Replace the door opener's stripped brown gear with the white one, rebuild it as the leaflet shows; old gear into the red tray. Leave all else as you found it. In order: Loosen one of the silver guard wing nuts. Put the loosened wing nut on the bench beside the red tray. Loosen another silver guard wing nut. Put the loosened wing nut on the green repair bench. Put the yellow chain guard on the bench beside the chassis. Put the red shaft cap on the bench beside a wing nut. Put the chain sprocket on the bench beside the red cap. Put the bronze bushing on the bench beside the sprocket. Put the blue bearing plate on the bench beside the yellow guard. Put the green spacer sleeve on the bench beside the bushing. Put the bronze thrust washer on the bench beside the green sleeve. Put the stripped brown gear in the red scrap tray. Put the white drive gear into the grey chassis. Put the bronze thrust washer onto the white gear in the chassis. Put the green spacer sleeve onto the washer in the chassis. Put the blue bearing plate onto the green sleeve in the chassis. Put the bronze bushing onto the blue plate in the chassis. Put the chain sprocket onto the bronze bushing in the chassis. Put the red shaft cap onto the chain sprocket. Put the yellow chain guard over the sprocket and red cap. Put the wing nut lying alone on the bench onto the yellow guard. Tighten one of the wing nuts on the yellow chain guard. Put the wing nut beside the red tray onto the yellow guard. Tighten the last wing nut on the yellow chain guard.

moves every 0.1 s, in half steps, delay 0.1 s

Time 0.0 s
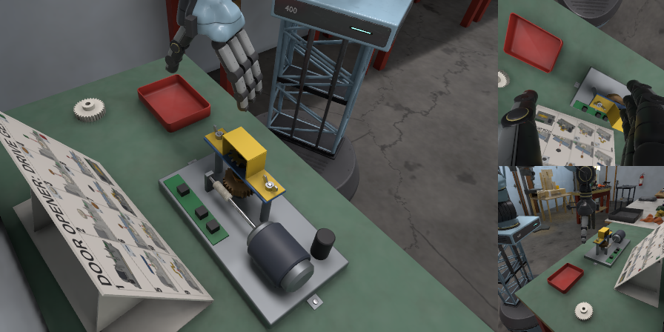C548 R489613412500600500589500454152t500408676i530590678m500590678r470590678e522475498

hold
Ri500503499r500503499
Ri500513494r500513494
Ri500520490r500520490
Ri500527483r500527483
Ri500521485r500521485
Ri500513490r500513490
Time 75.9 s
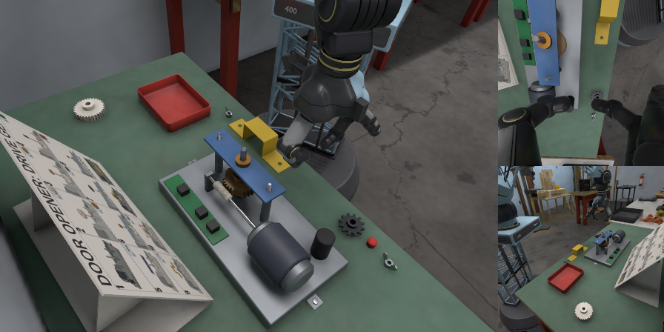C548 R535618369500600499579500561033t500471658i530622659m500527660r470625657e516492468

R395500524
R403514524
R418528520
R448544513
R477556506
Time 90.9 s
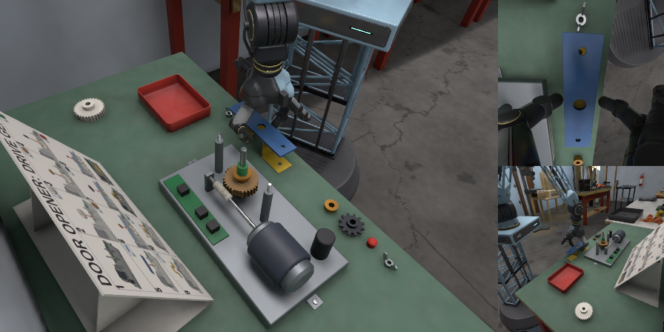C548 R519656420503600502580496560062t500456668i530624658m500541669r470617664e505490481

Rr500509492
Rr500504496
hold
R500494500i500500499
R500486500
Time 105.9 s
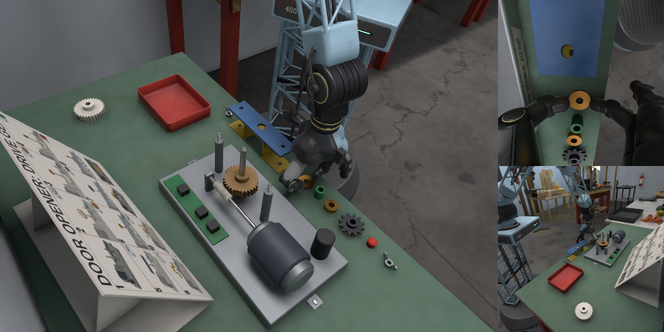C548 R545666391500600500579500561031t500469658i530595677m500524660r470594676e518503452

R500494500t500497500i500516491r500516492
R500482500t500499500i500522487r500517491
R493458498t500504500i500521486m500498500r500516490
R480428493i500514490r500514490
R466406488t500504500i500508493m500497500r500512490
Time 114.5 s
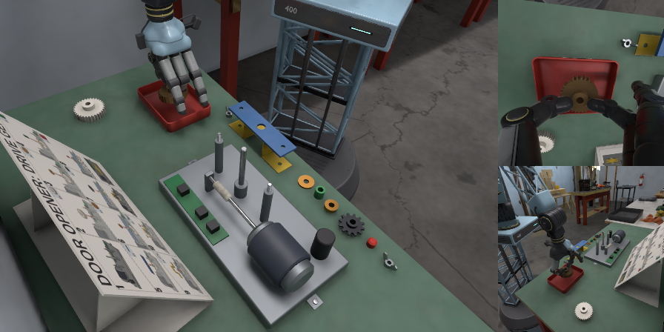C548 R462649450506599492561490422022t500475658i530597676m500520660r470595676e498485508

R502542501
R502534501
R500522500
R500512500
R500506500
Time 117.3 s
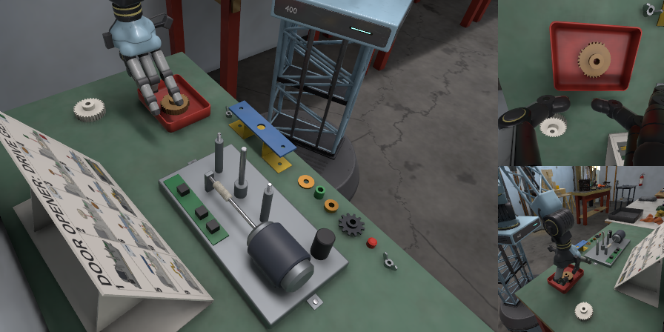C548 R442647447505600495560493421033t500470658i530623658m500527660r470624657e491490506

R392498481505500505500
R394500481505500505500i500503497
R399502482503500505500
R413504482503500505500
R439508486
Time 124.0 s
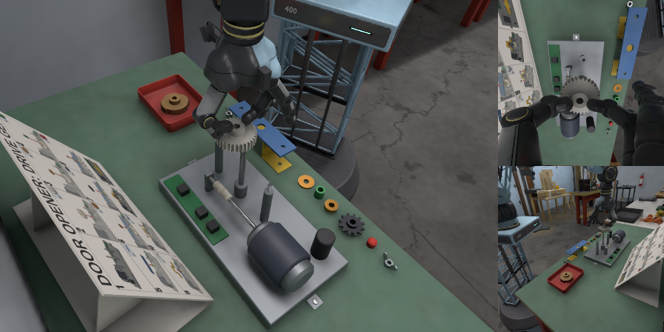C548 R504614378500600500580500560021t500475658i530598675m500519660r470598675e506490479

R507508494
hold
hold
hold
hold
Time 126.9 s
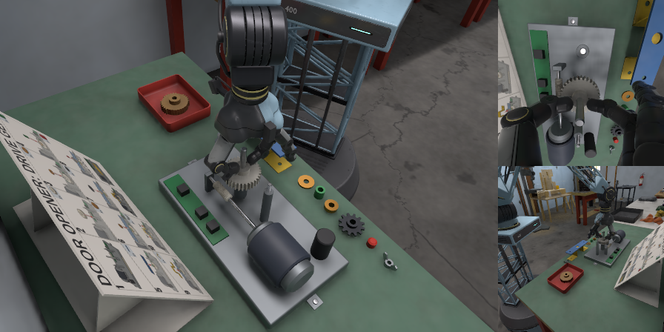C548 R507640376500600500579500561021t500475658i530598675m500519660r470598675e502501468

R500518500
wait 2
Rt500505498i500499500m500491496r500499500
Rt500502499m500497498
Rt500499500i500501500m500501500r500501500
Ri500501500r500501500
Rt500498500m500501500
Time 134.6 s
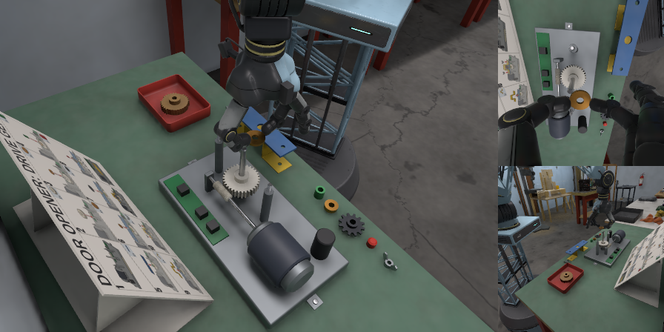C548 R511620378501600500578499562030t500471658i530594676m500524660r470594676e507492477

R490510494
R498508499
hold
hold
hold
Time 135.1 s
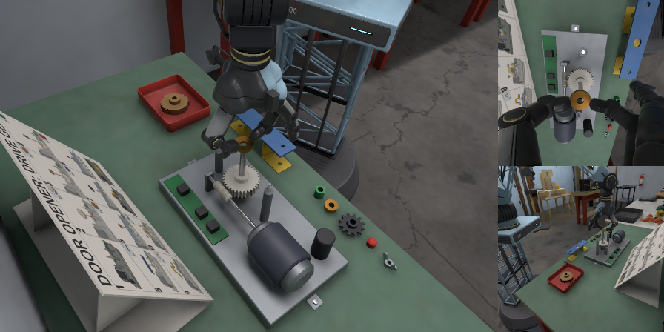C548 R507623376501600500578499562030t500471658i530594676m500524660r470594676e505494475

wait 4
R500500500
R500502500
R500506500
R500508500
R500508500
R500506500
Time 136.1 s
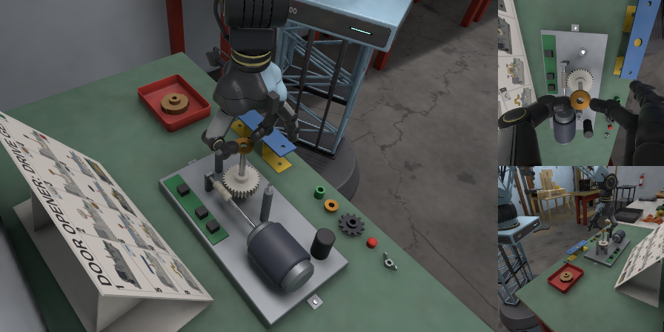C548 R507624376501600500578500562030t500471658i530594676m500524660r470594676e505494475

R500506502e494504499
R500508502e493506498
R500506500e495504497
Re500502498
R500500500
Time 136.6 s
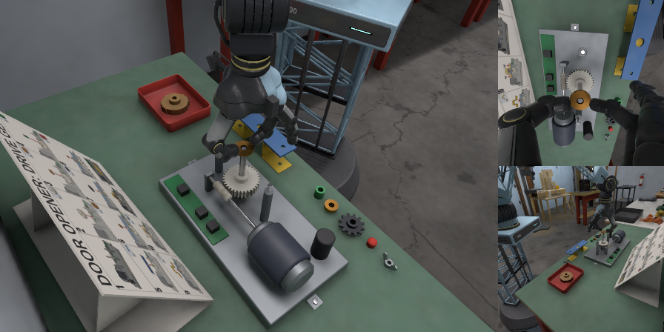C548 R507626376501600500578500562030t500471658i530594676m500524660r470594676e503495474

hold
hold
R500516500
R500536500
R500556500
R500562500
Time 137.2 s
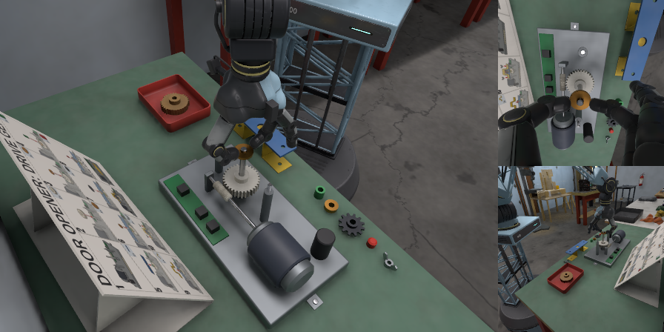C548 R507629376501600500578500562030t500471658i530594676m500524660r470594676e503496473

R500558500
R500550500
R500532500
R500518502
hold
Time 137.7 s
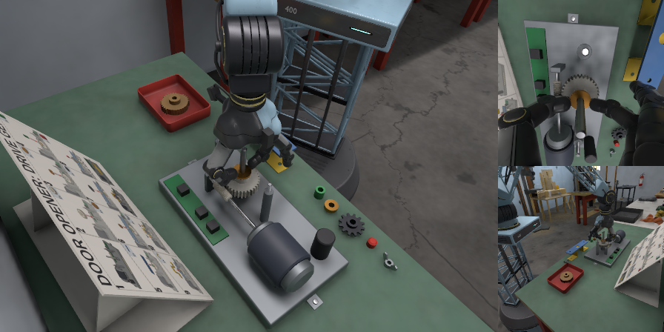C548 R507642376501600500578499562030t500471658i530594676m500524660r470594676e500502467

hold
R500500500
hold
Rt500506498m500492497
R500500500500502500500t500502499m500497499
Rt500499500m500501500
hold
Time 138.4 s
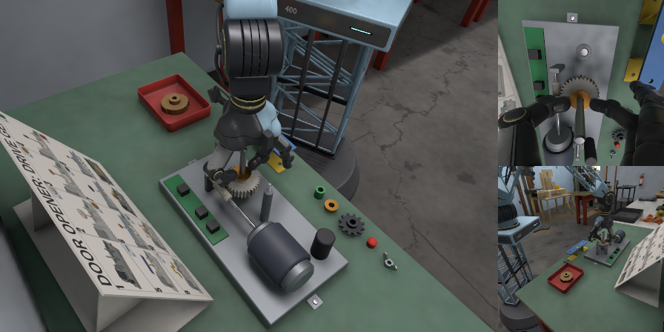C548 R507643376501600500579500561030t500471658i530594676m500524660r470594676e500502467

Rt500498500
Rt500498500m500502500
Rt500497500i500510495m500504500r500510495
Rt500496500i500516491m500506500r500517491
R500494500t500497500i500521488r500517491
R500480500i500516490r500516489
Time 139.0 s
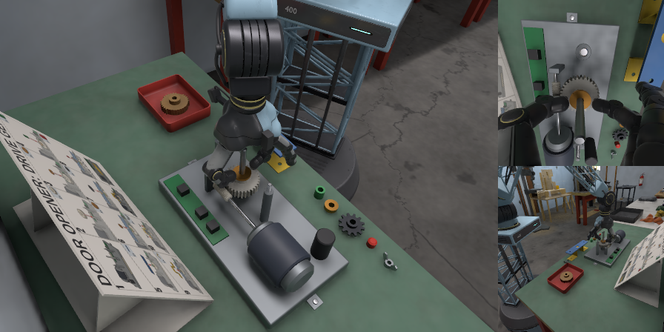C548 R507643376501600500579500561039t500468658i530606670m500529660r470607670e500502467

R500462500i500510493r500514490
R500440500i500509493r500510492
R498426500r500506495
R500418500
R509424502t500504500i500502498m500497500r500503497
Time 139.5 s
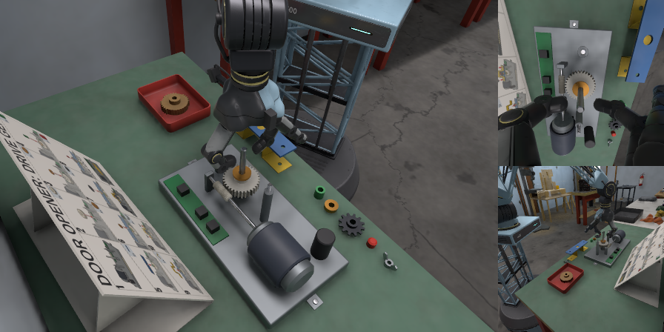C548 R507630376501600500579500561042t500466658i530623658m500531660r470622660e503497472

R534442506t500501500i500501499m500499500
R562470508t500503499i500499501m500496498r500502498
R581514511t500502500i500501500m500498500r500503497
R588552514t500501500m500499500
R588574514t500502499i500497502m500496499r500502498
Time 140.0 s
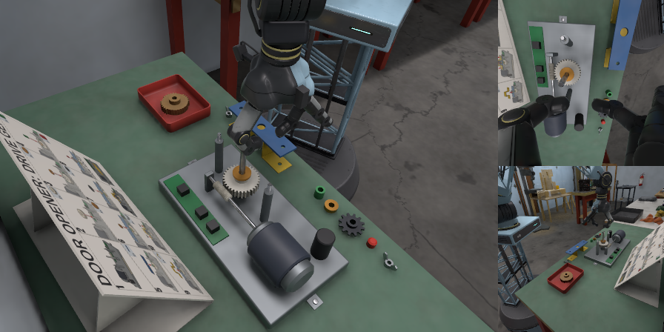C548 R520623378500600500579500561035t500469657i530625657m500528660r470621660e510491475

R586580514500500502500t500501500i500499500m500498500r500504496
R583580513r500504496
R581578513t500503500i500503498m500495499r500502498
R579576512t500501501i500506495m500500501r500505496
R568570508i500505496
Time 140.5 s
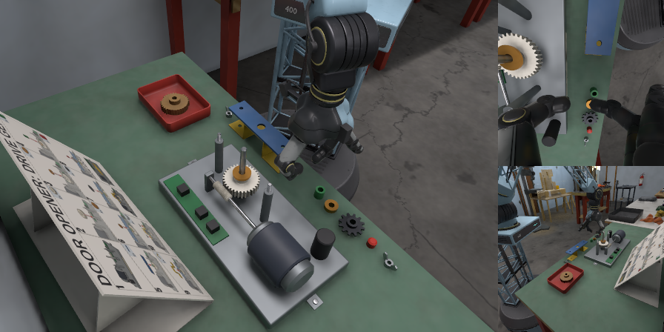C548 R541643381499600500579500561029t500471658i530621661m500524659r470619662e516495463

R550554504i500503497r500505496
R531536499t500501500r500504496
R514520499i500502498r500502498
R508510498i500504497
hold
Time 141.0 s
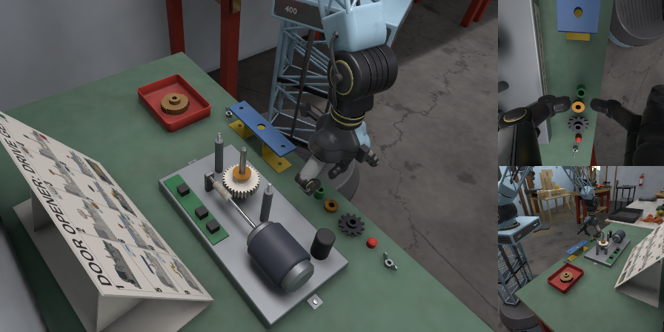C548 R551654381499600500579500561031t500472658i530622659m500526660r470624657e521500454

R500500500i500502498
hold
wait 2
R500518502
R500536502500500498500
R500550502
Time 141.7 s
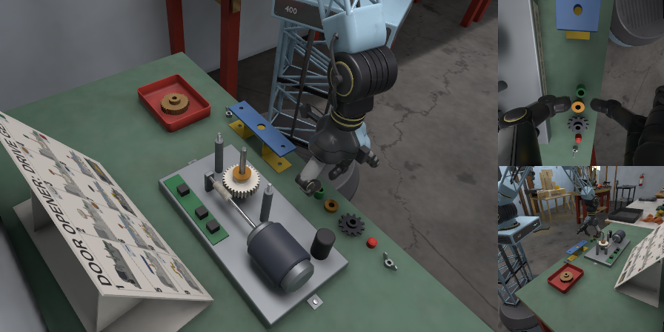C548 R551655381499600500579501561031t500472658i530625656m500526660r470625657e521501453

R499546502
R500532502
R500516500
hold
hold
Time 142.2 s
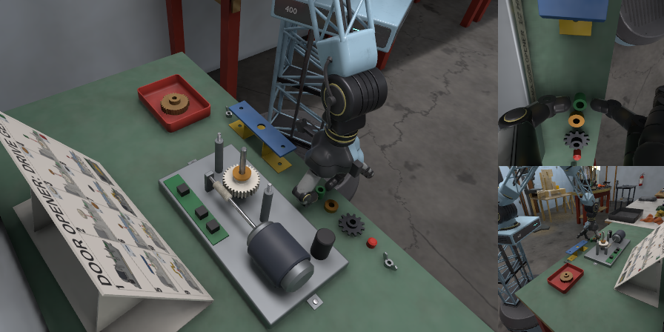C548 R551665382500600500579500561031t500472658i530625656m500526660r470625657e521506448

Rt500502500m500498500
Rt500505500m500495500
Rm500495500
Rt500504500m500495500
Rt500503500m500495500
Rt500503500m500495500
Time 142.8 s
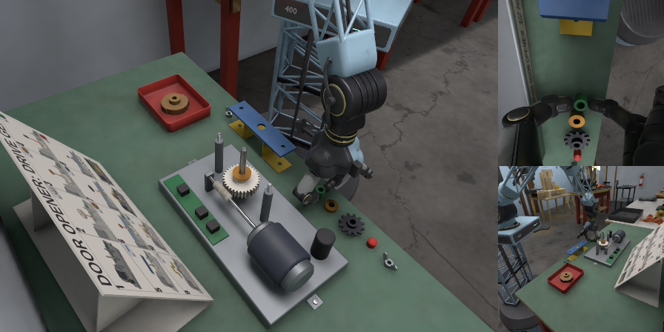C548 R551665382500600500579500561021t500476658i530625656m500521660r470625657e521506448

Rt500499499i500499501m500498499
Rt500501498i500495504m500495497r500496504
Rt500503497i500493506m500492495r500493506
Rt500505497i500493506r500493506
Rt500506498i500492506m500492497r500492506
Ri500492506r500492506
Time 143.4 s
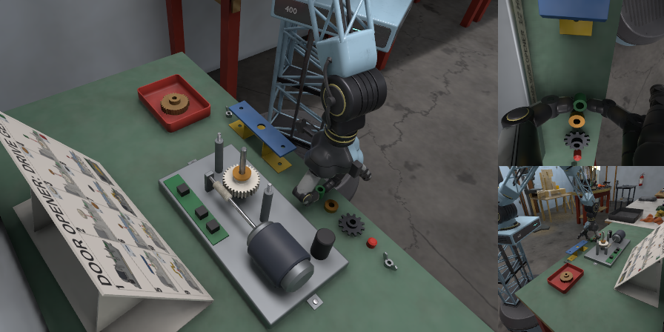C548 R551665382500600500579500561017t500477657i530619662m500517659r470619662e521506448

Ri500492506r500492506
Ri500492505r500492505
Ri500492505r500492505
Ri500493504r500494504
R500492500i500493504r500493504
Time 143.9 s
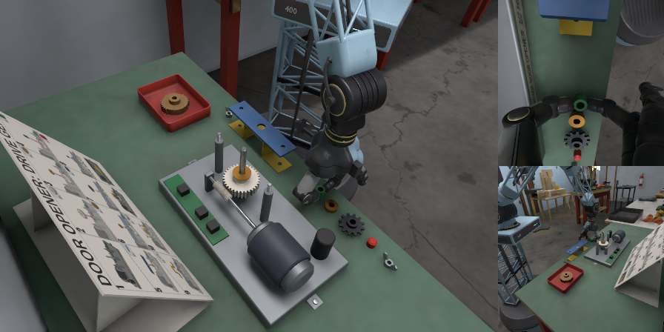C548 R551665382500600500579500561017t500478657i530606671m500518660r470607671e521506448

R498480500i500494503r500496502
R484456500
R467434498i500497501m500491496r500498501
R449418494i500496501r500497501
R436418491
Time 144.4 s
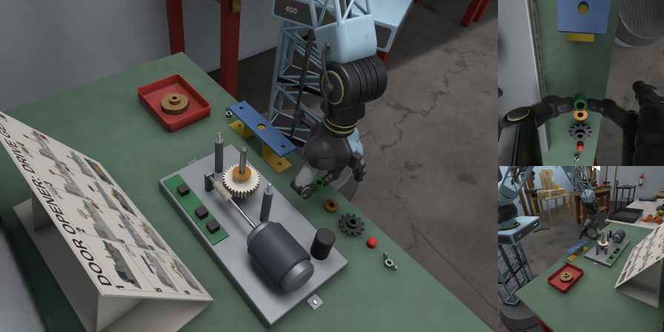C548 R548657381500600499579500561017t500478657i530598675m500518660r470601674e519501453

R430420490
R428422491i500499501r500497501
R430420490
R429422488
R427424489
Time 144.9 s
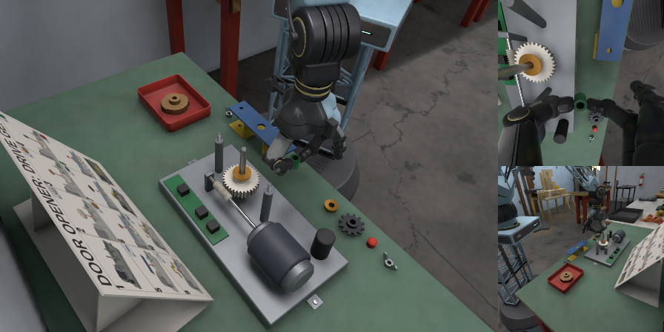C548 R531636379500600499579500561016t500478657i530595676m500517660r470596676e513494467

R423430490e474492537
R421444490
R423462490
R442488491
R464506494
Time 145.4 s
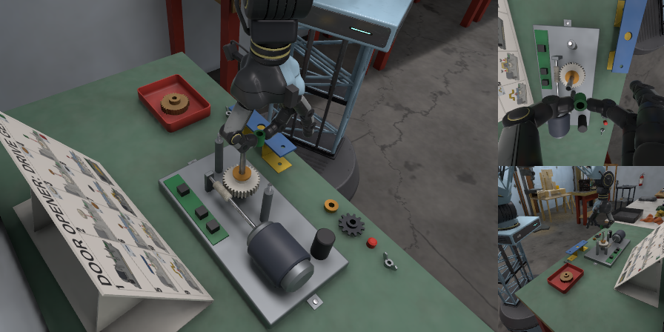C548 R512620377501600500579500561016t500478657i530594677m500517660r470595676e507492476

R483514498
R496510499
R500504500
hold
hold
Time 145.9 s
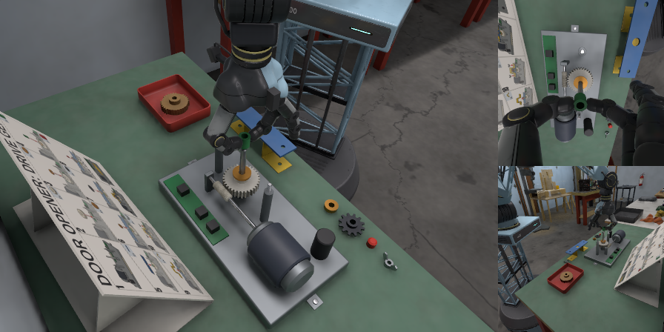C548 R507622376501600500579500561016t500478657i530594677m500517660r470595676e504494476

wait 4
R500502500
R502506500
R502508500
R502508500
R500506500
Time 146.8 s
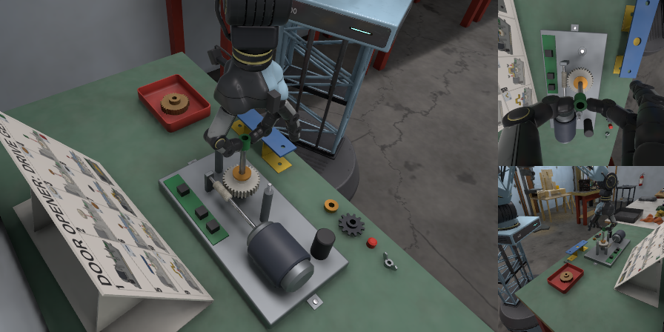C548 R507623376500600500579500561016t500478657i530594677m500517660r470595676e504494475

R500508502
R500508502
R500508500
hold
R500502500
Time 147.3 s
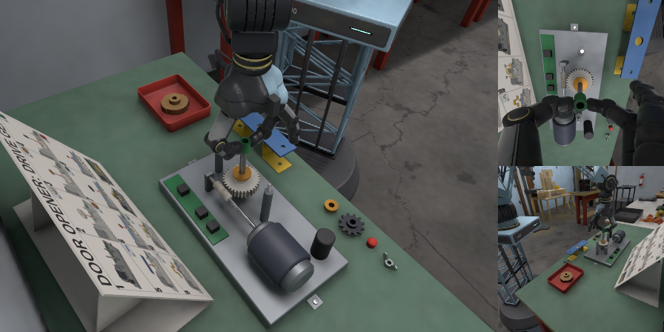C548 R508625376500600500579500561016t500478657i530594677m500517660r470595676e504495474

hold
hold
hold
R500516500
R500532500
R500552500
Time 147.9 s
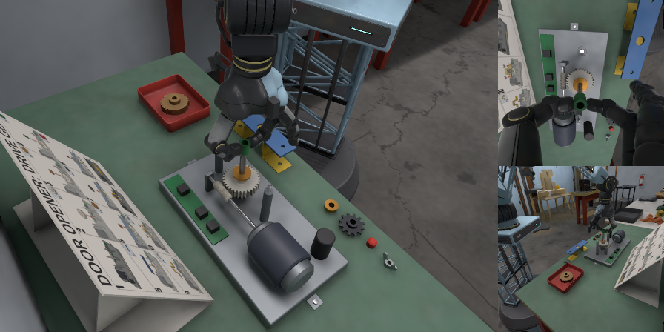C548 R508627376500600500579500561016t500478657i530594677m500517660r470595676e504495474

R500558500
R498556500
R500546500
R500530502
R500516502
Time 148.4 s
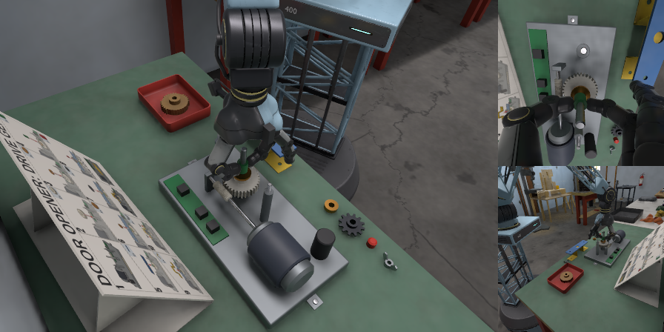C548 R507640376501600500579500561016t500478657i530594677m500517660r470595676e501501468

hold
R500502500
hold
hold
Rt500502499m500495498
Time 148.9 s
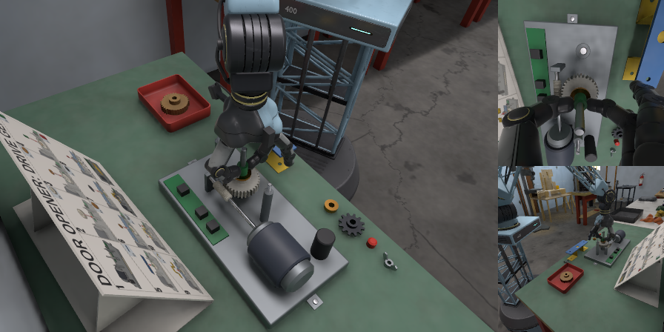C548 R507641376500600500579500561016t500478657i530594677m500517660r470595676e501502468

R500500500500502500500t500500501m500499500
Rt500499500m500501500
hold
Rt500499500m500501500
Rt500499500m500501500
Rt500495500i500502499m500505500r500502499
R500492500t500492501i500516492m500508500r500515492
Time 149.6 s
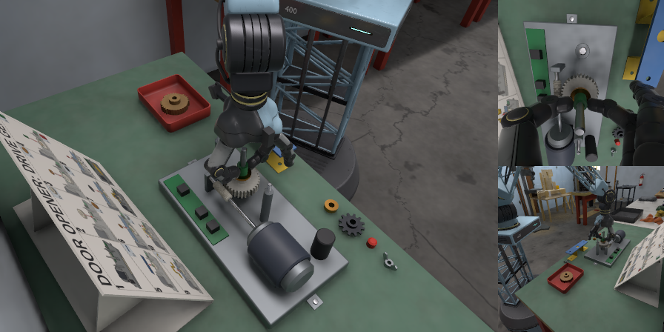C548 R507641376500600500580500561020t500476658i530594677m500519660r470595676e501502468

R500478500t500495500i500520489m500506500r500517491
R500456500t500499500i500516490m500503500r500516490
R500440500i500511492r500515489
R500428500i500510492r500512491
R502426501i500509493r500509493
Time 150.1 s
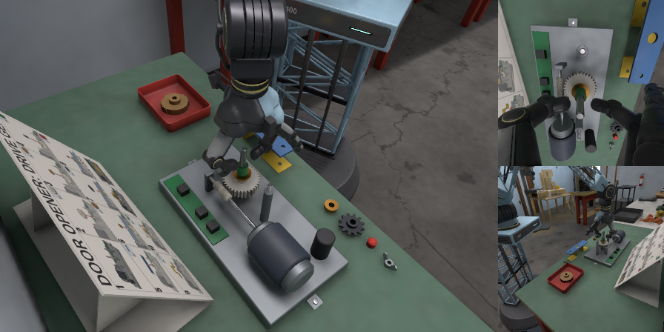C548 R507634376500600500580500560032t500471658i530615665m500526660r470616664e502498471

R502444518t500497500i500506495m500503500
R509472547t500494500m500507500
R514504573t500490503m500510503
R519528586t500490507i500501499m500510507
R520544592
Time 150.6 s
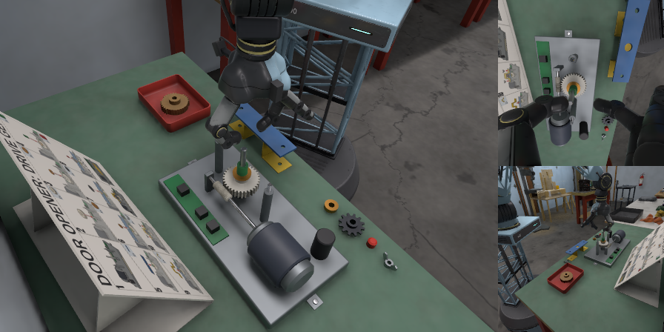C548 R509623384500600499580500561043t500466658i530624658m500533661r470625657e507490481

R520548592
R518548592502498500500
R518548592
R519548586
R519546578i500502498
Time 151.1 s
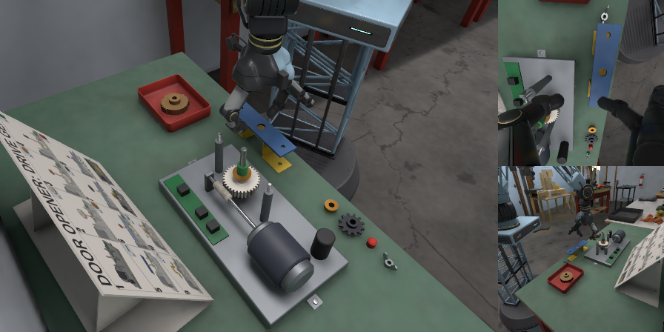C548 R514635408500600500579500561057t500459666i530623658m500539667r470624657e510484489

R516540558
R511530536
R508520517t500499500
R505512505
hold
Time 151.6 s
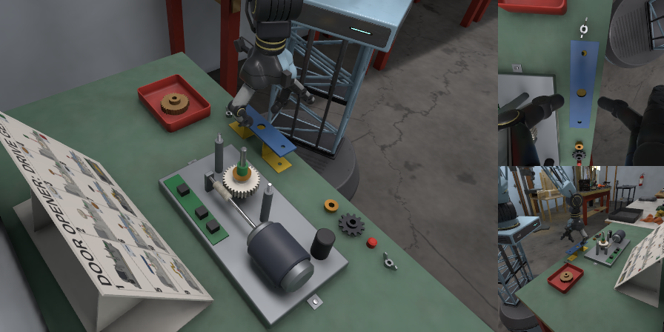C548 R518644421500600500579500561057t500459665i530623659m500539667r470624657e511483490

hold
R500500500
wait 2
R500502500
R502518500500500502500
R502534500500502502500
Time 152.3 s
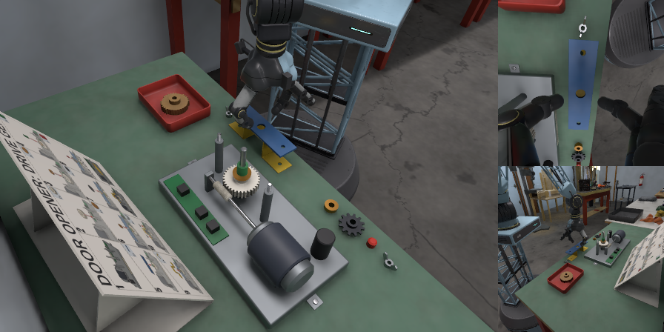C548 R518645421500600500579500561058t500458665i530623659m500539667r470624657e511483489

R502546500
R500544500
R500530500
R500514500498500500500
R500504500
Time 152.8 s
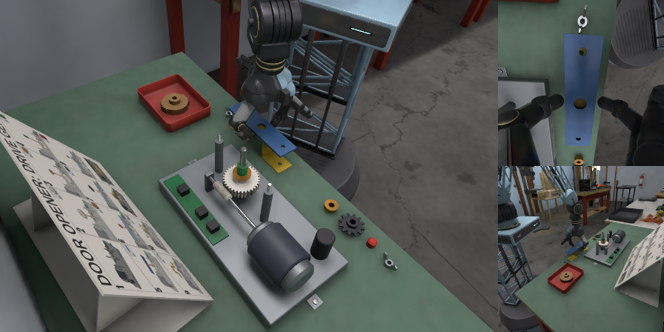C548 R519655420500600501580500560058t500458665i530623659m500539667r470624657e509488481

hold
hold
Rt500502497i500502498m500498497
Rt500505493m500495493
hold
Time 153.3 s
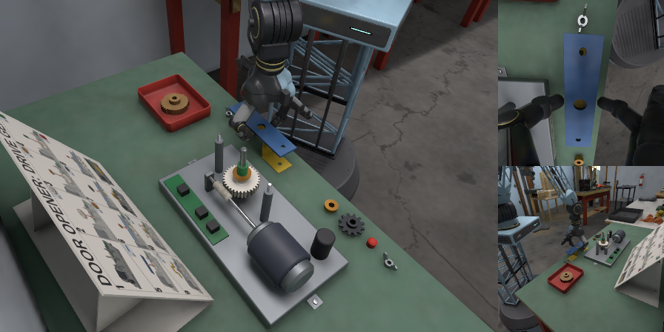C548 R519655420499600500580500560055t500459663i530622659m500538665r470624657e509488481

Rt500503496m500496496
Rt500499502m500496499
Rt500497505
Rt500504502i500501499m500493497r500499501
Rt500511498i500498502m500486493r500495504
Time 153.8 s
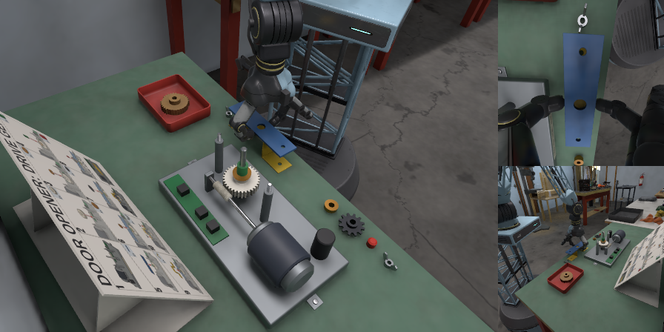C548 R519655420499600500580500560049t500461661i530622660m500532661r470624657e509488481

Rt500516495i500494505m500480490r500491507
Ri500492506r500492506
Rt500514492i500492506m500479492r500492506
Ri500494504r500492505
Rr500492505
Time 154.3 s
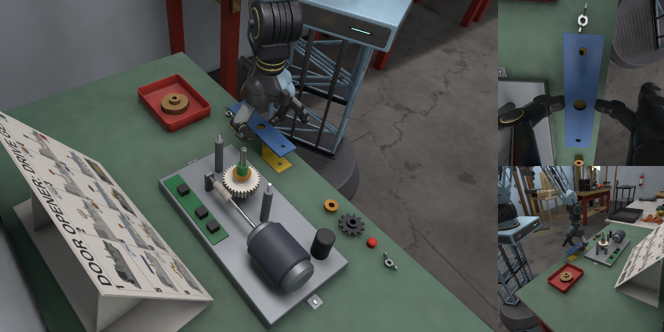C548 R519655420499600500580501560044t500464660i530609669m500531659r470613666e510488481

Rr500492505
Rt500513494i500503498r500492505
R500496500r500492505
R500494500i500503498r500492504
hold
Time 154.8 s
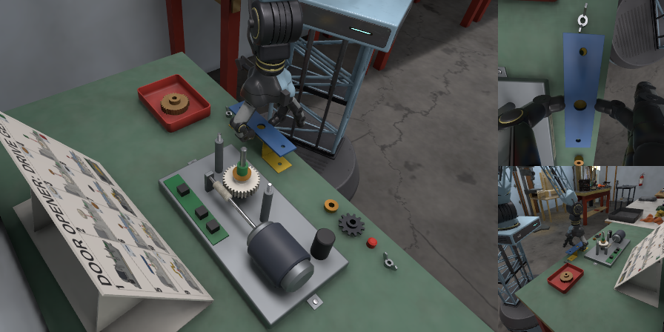C548 R519655420499600500580500560044t500464659i530605672m500531659r470601674e509488481

hold
Rm500479491r500497501
hold
R500494500
R500486500
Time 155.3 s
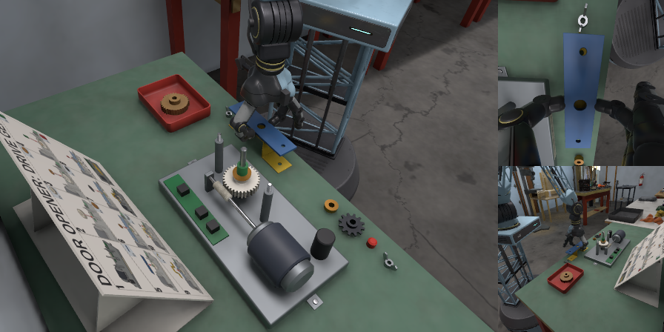C548 R519655420499600500580500560044t500464659i530604673m500531659r470595676e509488481

R498466490
R494438475
R489418453
R484414436501498498500
R481418422
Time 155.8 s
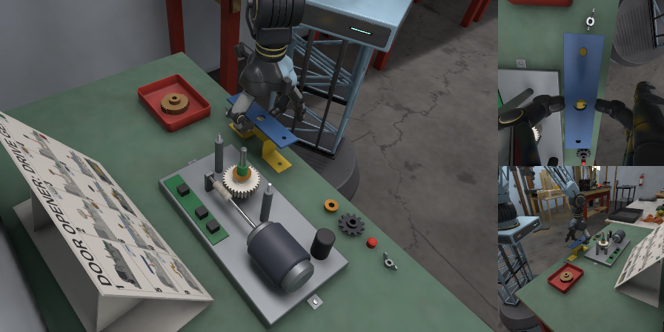C548 R517642414499600500580501561044t500464659i530604673m500531659r470594676e511484487

R478422419503500497500
R479428415
R478438409501500498500
R477456405
R474476403
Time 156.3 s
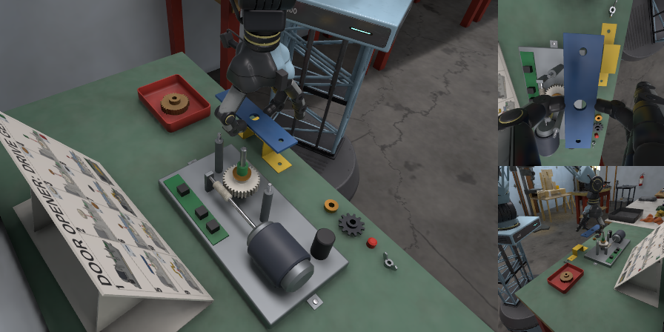C548 R511624392502600502579497561044t500464659i530604673m500531659r470594676e508486485

R480494416500500500500
R486506442
R492510469
R495506489498500500500
R499504496
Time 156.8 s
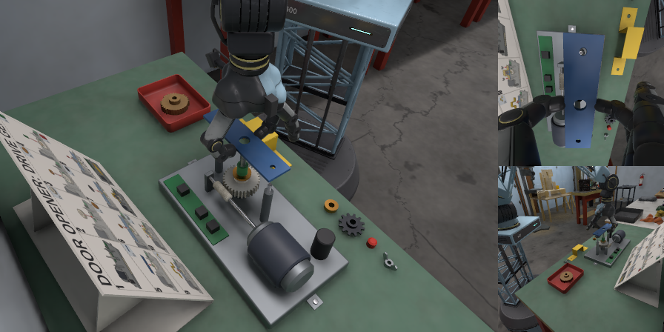C548 R507624376502600503579496561044t500464659i530604673m500531659r470594676e503495474

hold
hold
hold
hold
hold
